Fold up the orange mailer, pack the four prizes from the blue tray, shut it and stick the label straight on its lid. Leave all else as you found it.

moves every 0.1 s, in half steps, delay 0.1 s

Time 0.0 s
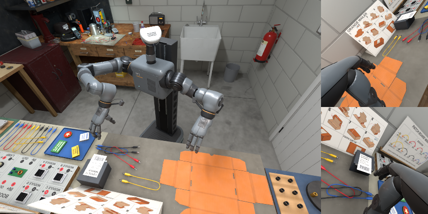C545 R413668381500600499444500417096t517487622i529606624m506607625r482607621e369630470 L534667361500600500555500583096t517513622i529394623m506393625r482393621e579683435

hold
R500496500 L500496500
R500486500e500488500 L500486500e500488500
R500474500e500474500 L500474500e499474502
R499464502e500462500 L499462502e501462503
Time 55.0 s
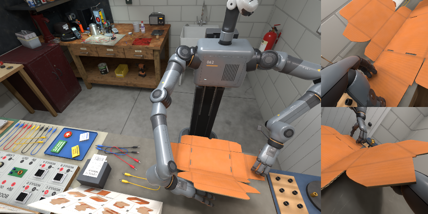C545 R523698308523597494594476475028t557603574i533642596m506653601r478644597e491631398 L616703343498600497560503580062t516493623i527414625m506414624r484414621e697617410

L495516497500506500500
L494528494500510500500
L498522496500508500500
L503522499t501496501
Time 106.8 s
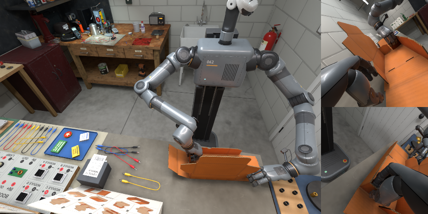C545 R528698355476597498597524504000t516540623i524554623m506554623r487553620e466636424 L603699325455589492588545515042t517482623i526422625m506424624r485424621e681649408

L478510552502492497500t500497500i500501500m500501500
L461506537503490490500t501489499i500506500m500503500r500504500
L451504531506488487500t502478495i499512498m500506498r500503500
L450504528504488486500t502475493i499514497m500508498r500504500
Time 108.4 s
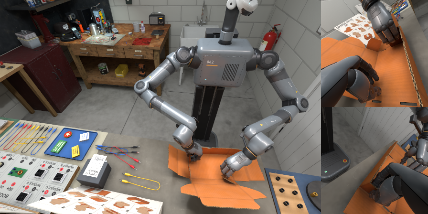C545 R528698355476597498597524504000t516540623i524554623m506554623r487553620e466636424 L574701336486599493589516543016t517469623i525437624m506437624r486437621e673653402

L515430518t500503500i500497500m500497500r499494500
L509434512r500496500
L508438510t500505500i500495500m500495500r500496500
L506442509
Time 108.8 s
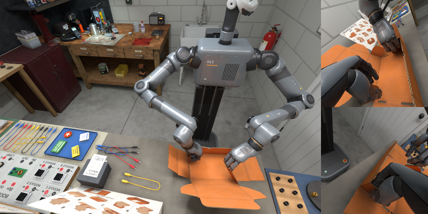C545 R528698355476597498597524504000t516540623i524554623m506554623r487553620e466636424 L577687340486599493589516544024t516473623i525433625m506433625r485431621e679648403

L504464505
hold
hold
hold
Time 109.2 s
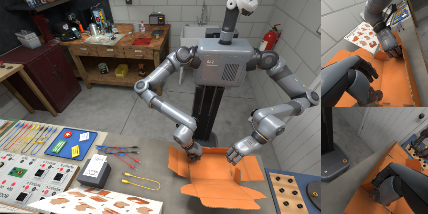C545 R528698355476597498597524504000t516540623i524554623m506554623r487553620e466636424 L578678342486599493589516543031t516477623i526430625m506429625r485429621e681645403

hold
L525504513498508508500t500501500i500499500m500499500r500499500
L551504528495518516500t500503500i500497500m500497500r500498500
L564504537496520519500
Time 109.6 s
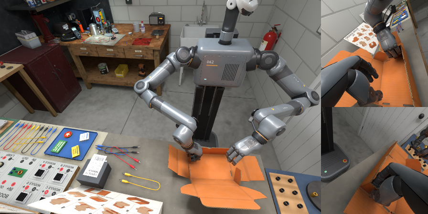C545 R528698355476597498597524504000t516540623i524554623m506554623r487553620e466636424 L580679343483598492589518541031t516477623i526429625m506429625r485429621e683644405

L565504535496520519500r500498500
L561506534496522519500t500502501i500498500m500498500r500498500
L559506533496522519500t500503501i500498500m500498500r500497500
L559506533496520519500i500498500m500498500
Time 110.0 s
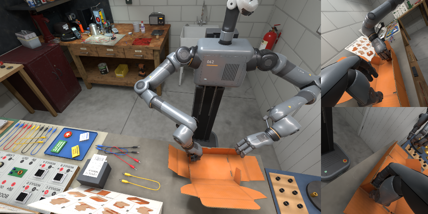C545 R528698355476597498597524504000t516540623i524553623m506554623r487553620e466636424 L594679351469595492591532526037t516480623i526426625m506426625r485426621e696633418

L557506534496520519500t501501500
L537514543497516512500
L516524551
L504528556503506499500
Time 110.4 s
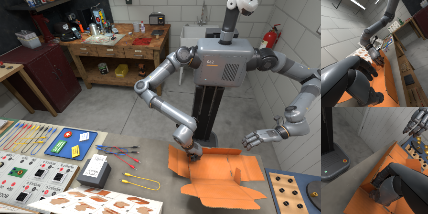C545 R528698355476597498597524504000t516540623i524553623m506554623r487553620e466636424 L605680360457590493589544512041t517482624i526424625m506424625r485424621e701631431

L503530553
L500542535
L496554514502502501500
L495560504
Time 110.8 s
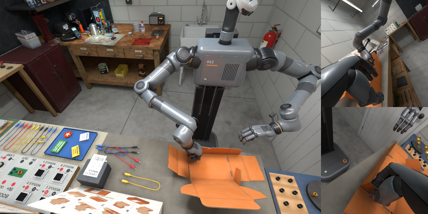C545 R528698355476597498597524504000t516540623i524554623m506554623r487553620e466636424 L606687372457590495589544510041t517482624i526424625m506424625r485424621e702631439

L496558495
L496538456e482532468
L493518414e475536441
L479506403e470536430
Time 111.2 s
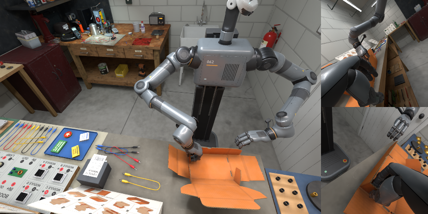C545 R528698355476597498597524504000t516540623i524554623m506554623r487553620e466636424 L605698369456590495589544509041t517482624i526424625m506424625r485424621e698639437

L463504417
L451502442
L443500463498500499500
L445500479498502499500
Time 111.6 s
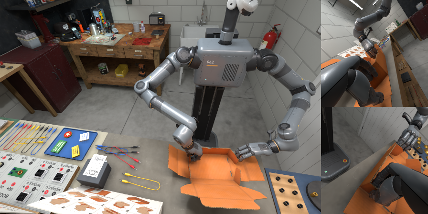C545 R528698355476597498597524504000t516540623i524553623m506554623r487553620e466636424 L598699353456590496589544509041t517482624i526424625m506425625r485424621e691647423

L446500489499506497500
L443498498501512487500m500496501
L444494504502512478500i500496500m500498500
L459494506501508482500
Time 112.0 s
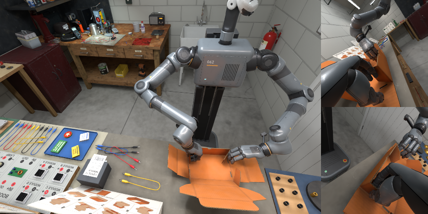C545 R528698355476597498597524504000t516540623i524553623m506554622r487553619e466636424 L587699350459591498591541504040t517482624i526427625m506425625r485424621e685649414

R495522501 L471498506501502491500i500497500
L476500504499500495500m500501500
L480496502
L492472498500498500500
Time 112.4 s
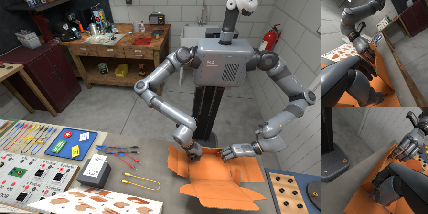C545 R528698355476597498597524504000t516540623i524553623m506554622r487553619e466636424 L580698352468595499595532502042t517482624i526424625m506424625r485424621e682648408

L505448491501496503500e517474499
L513436489501496503500
L512440488500496504500
L505464491i500501500
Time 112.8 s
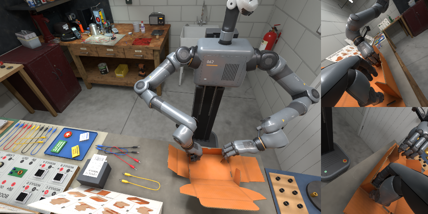C545 R528698355476597498597524504000t516540623i524553623m506554622r487553619e466636424 L580688351467594498594533504042t517482624i526423625m506425625r485424621e685644408

L500488496502498501500
hold
L498504496
hold
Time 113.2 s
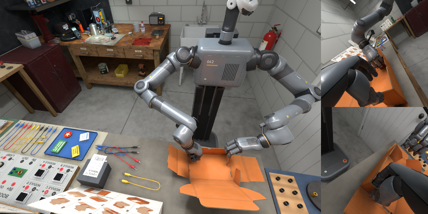C545 R528698355476597498597524504000t516540623i524553623m506554622r487553619e466636424 L581683351466594498594534505041t517482624i526424625m506425625r485424621e687642408

Lt515494500i501489500m500495501r500499500
Lt540475493i503467496m500478503r499487501
Lt551453478i506446482m500452498r497463497
Lt537438462i505451476m500440485r495446486
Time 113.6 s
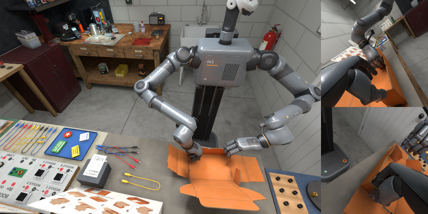C545 R528698355476597498597524504000t516540623i524553623m506554622r487553619e466636424 L581683351466594498594534505045t534475624i527411625m506417626r485421621e686642408

Lt501436456i504469479m500453480r495449478
Lt488459471i502486487m500475484r497469480
Lt487481487i501493494m500490491
Lt497496497i500496496m500491491r500496495
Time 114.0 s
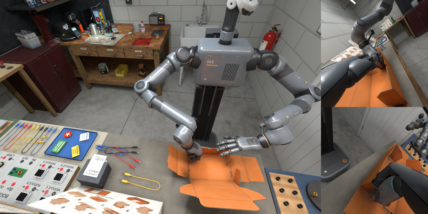C545 R528698355476597498597524504000t516540623i524553623m506554622r487553619e466636424 L581683351466594498594534505028t566403577i533361600m506356610r479361603e686642408

L501506491502502501500t496497498r500497497
R495518501 L509520466510510506500
R495514501 L519536441521516512500
R495510501 L522544429526520515500
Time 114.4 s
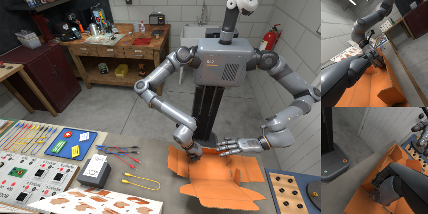C545 R528698355476597498597524504000t516540623i524554623m506554623r487553620e466636424 L582685348464593502593536503029t560398574i533358597m506347602r478356597e685644407

R496506502 L521544431525522517500
R496504502 L519540437523520516500
R496500502 L519538441522516513500
R496500502 L515526460515512509500
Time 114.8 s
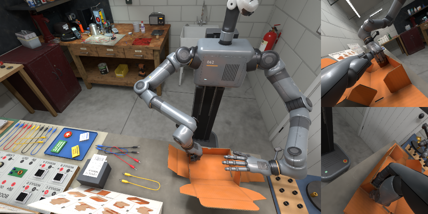C545 R528698355476597499597524504000t516540623i524554623m506554623r487553620e466636424 L586694335454586525588548497028t558397574i533358596m506347601r478356597e669650395

hold
L504504498
hold
L503502499501498498500
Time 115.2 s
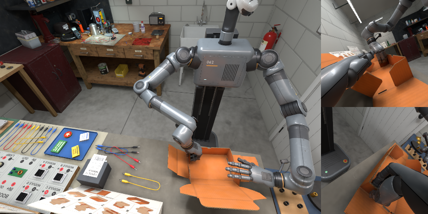C545 R528698356476597499597524504000t516540623i524554623m506554623r487553619e466636425 L588697330452581533585552495028t558397574i533358596m506347601r478356597e660649389

R500504500
R500506500 L498506499
R500510500 L495520501
R500516500 L492532502
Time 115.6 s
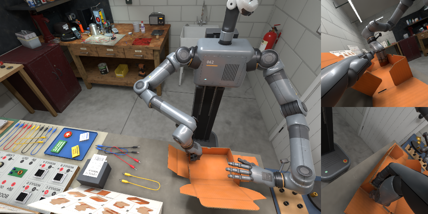C545 R528698356476597499597524504000t516540623i524554623m506554623r487553619e466636424 L588697330452581533586552496028t558397574i533358596m506347601r478356597e660649389

R498520499 L491536499
R497522501 L491532504
L494522522
L496512537
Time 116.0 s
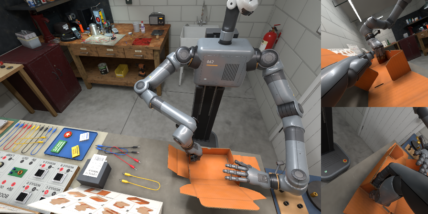C545 R528698355476597498597524504000t516540623i524553623m506554622r487553620e466636424 L586704331452581533586552496028t558397574i533358596m506347601r478356597e656651389

L500508542r500501500e541512532
L505510543
R497522501 L504516544r500500499
R497520501 L501518538r500500501
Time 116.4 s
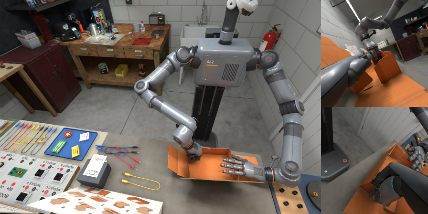C545 R528698355476597498597524504000t516540623i524553623m506554622r487553620e466636424 L586705340452582532586552496028t558397574i533358596m506347601r478356597e664654395

R497516501 L498520520500500500500r500499500
R497512501 L496520502497498501500r500501501
R497508501 L498522496498496499500r500502502
R497506501 L498524496499498497500
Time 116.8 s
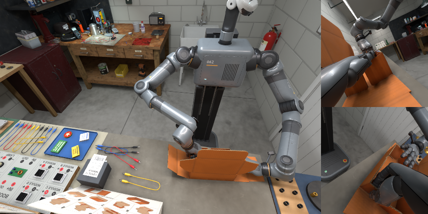C545 R528698355476597498597524504000t516540623i524553623m506554622r487553620e466636424 L586708345452582531585552495028t558397574i533358596m506347601r478354595e667656400

R497506501 L498522496
Lt499500500r500503503
L501520498r500503504
hold
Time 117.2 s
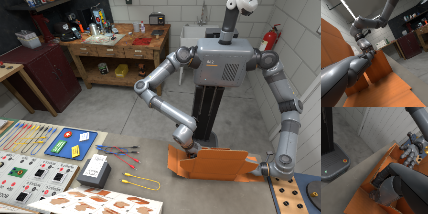C545 R528698356476597498597524504000t516540623i524554623m506554623r487553620e466636424 L585709344451583526585553494028t558397574i533358596m506347601r478355595e667656401

Rt503523490i499488495m500495498r500499500 Lr500503504
Rt501506498i500497499m500499499
Rt500499500i500501500m500501500r500501500 Lt498499501r501504505
Rt500499500i500501500m500502500r500502500
Rt500499500i500502500m500502500r500503500 Lt499499501r501504505
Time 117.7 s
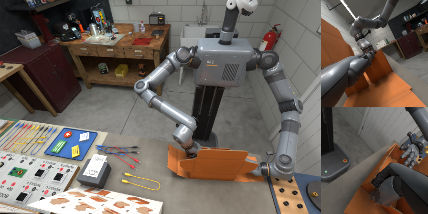C545 R528698356476597499597524504001t516538623i524555624m506555623r487554620e466636424 L585709344451583526585553493028t558397574i533358596m506347601r478355596e667656401

Rt500499500i500502500m500503500r500503500 Lt499500500
Rt501492500i501508500m500507501r499508500 Lt501500500
Rt501484500i501515501m500514502r499513501 Lt498499500
Rt501485500i501514501m500514502
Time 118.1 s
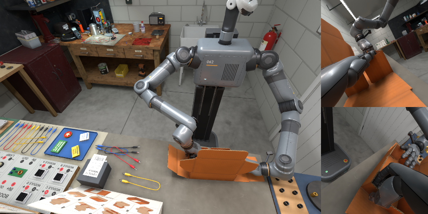C545 R528699356476597499597524504010t516533623i525560624m506560623r486560620e466636424 L585708344451583526585553493029t561398574i533358596m506347601r478356597e667656401

Rr499510501 L503522499
Rm500504500 Lt499500500
Rt500499500 L503520499509498496500
Rr500502500 Lt498499500
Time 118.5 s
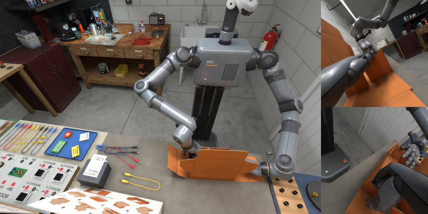C545 R528699356476597499597524504035t517521623i526572625m506572625r485572621e466636424 L585708344450583526585553493028t559397574i533358596m506347601r478356597e667656401

hold
R500494496501500498500 Lt497499500
R499472495500500493500 Lt498499500
R499452495500500488500 Lt498499500
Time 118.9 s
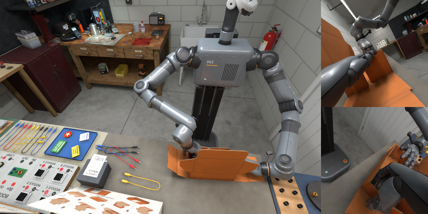C545 R528698356476597499597524504035t517521623i526572625m506572624r485573621e466636424 L585708345450583526585553494028t559397574i533358596m506347601r478356597e667657401

R498446496501500487500
R496448495502502485500e485476510 Lt499500500
R493458496502506478500
R491466495501512475500
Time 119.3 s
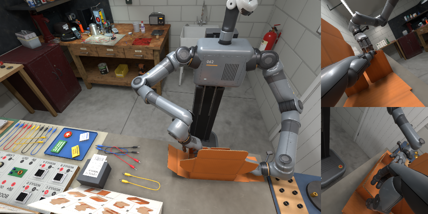C545 R528685356488599499599512502035t517521623i526572625m506572624r485573621e463632426 L585708345450583526585553494028t558397574i533358596m506347601r478356597e667656401

R490470497500514472500 Lt498500501
R490470497500514472500 Lt497499501
R490470497500514472500
R485472493499512471500t500499500i500501500m500501500r500501500
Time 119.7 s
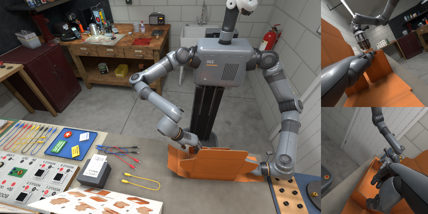C545 R526678356508600498599491492035t517521623i526572625m506572624r485573621e459631433 L585708345450583526585553494028t558397574i533358596m506347601r478356597e667656401

R470474491499510471500 Lt498499500
R455474489499508471500i500502500m500502500r500501500 Lt499500500r500503503
R447474487497508470500 Lt498499500
R447476487495506469500t500498500i500502500r500501500
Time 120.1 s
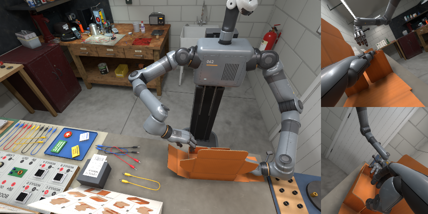C545 R520671355530595495594470486037t517520623i526574625m506574625r485574621e457631441 L585708345450583526585553494028t558397574i533358596m506347601r478357598e667656401

R449476488494506471500m500501500 Lr500502502
R449476488496506472500m500501500r500502500 Lt499500500
R449476488497506470500i500501500m500501500e501510510
R455480489498506473500 Lr500503503
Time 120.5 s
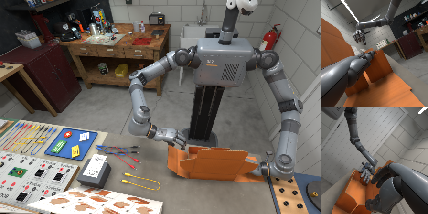C545 R509664353550586489584449483040t517518623i526575625m506575625r485575621e457634446 L585709345450583526585553494028t558397574i533358596m506347601r478357597e667656401

R475490492499504486500 Lt499500500
Lt498499500
Lr500503503
Lt497499500
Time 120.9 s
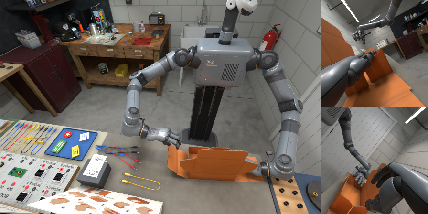C545 R505662353557581486579441482041t517518623i526576625m506576625r485576621e457635447 L585709345450583526585553494028t558397574i533358596m506347601r478358598e667656401

R500502496 Lt498500500
L501520498
Rt500498501i500502501m500499499 Lr500501502
Rt500490502i501511502m500487492r501492498
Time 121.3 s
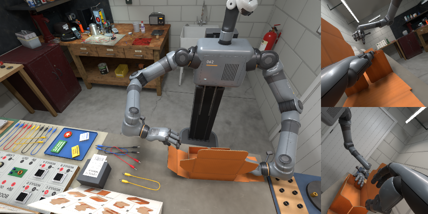C545 R505662353557581487579441482041t517518623i526576625m506575625r485576621e457635447 L585709345450583526585553494028t557397574i533358596m506347601r478358599e667656401

Rt500480501i502521501m500472475r502477485
Rt500474498i502524498m500471463r502465461 Lt499499501r500501502
Rt501479497i502518497m500483461r501474453
Rm500496476r500489464 Lr500501502
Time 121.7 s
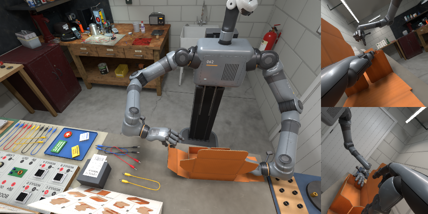C545 R505662353557581487579441482060t517496624i528599625m506546593r487545594e457635447 L585708345450583526585553494028t557397574i533358596m506347601r478355597e667656401

Rm500499489 Lt499500500
Rm500500496r500500494 Lr500501502
Ri500499500
R497506493t500501501i500498501m500500499 Lr500503504
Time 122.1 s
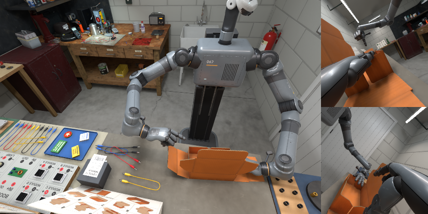C545 R505662353557581487579441482070t517488622i529605624m506544575r487540568e457635447 L585708344450583526585553494028t557397574i533358596m506347601r478353595e667656401

R490512494t500513503i499487503m500500498r500500498 L504522498508500495500r501504505
R487516494t499502501i499494501m500500501r500500499 Lt500500501
R486518496t499505501i499496500m500500501 L504522498507500497500
R486518496t500503500i500499499m500500501r500500501 Lt498499500
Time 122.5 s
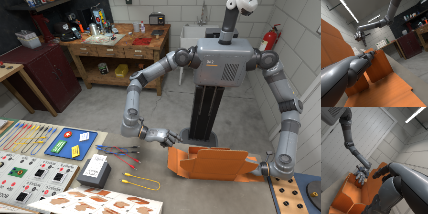C545 R503664353557581487579441482059t517494624i528596626m506544575r487540566e457636447 L585708344450583525585553493028t559397574i533358596m506347601r478355597e667656401

R484516495502502501500t500505501i500498500 Lt498499500
R487516494t500515502i499487502m500500497r500500498 L504520498505500496500t499499500r500503503
R487516494t500501500i500498500m500500499r500500501
R487518494t500504499i500497499m500500501r500500501 Lt500500499r500502502
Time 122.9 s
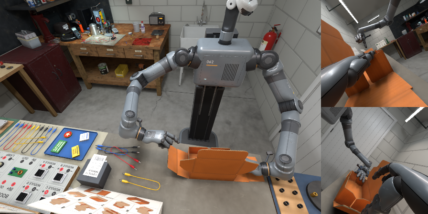C545 R500667353557581486579441481047t517503625i527589626m506544574r487540566e458637447 L585708344450583524585553492028t558397574i533358596m506347601r478356598e667656401

R487516494500500500500t500498499i501504499m500500501r500500501 Lt499500500r500503502
R486516496t500510500i499490500m500500499r500500498 L502518497505498496500
R486516496t500499500i500498500m500500501r500500499 Lt498499501
R485516498500502500500t500504499i500493499m500500501r500500501 L501516498504500498500t500500501r500503502
